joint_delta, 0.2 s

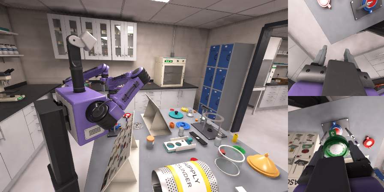R joints 128 6 75 108 -31 -85 -32, 321 75 229, 0 0 -100, 54 84 0, 80. L joints 102 77 105 117 -14 -147 34, 400 331 312, 0 0 -100, -94 -34 0, 58. Torso joints 822. Base. Camera -188 -734 646, 70 64 -32, 69 -73 4

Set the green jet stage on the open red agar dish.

R493494493504485514502490 L500500500501501500501500 B500500500
